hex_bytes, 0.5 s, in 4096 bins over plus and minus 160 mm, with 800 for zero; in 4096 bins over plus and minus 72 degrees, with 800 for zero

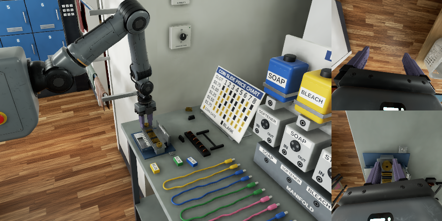R -104 729 1102, 0 100 0, 82 0 57, 34. L -870 752 1265, 0 100 0, -93 0 -37, 94. Base. Camera 786, 0 51 86, 100 1 0

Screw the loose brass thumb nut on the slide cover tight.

8008008007FF7FD550FF7800800800800800800000800800800
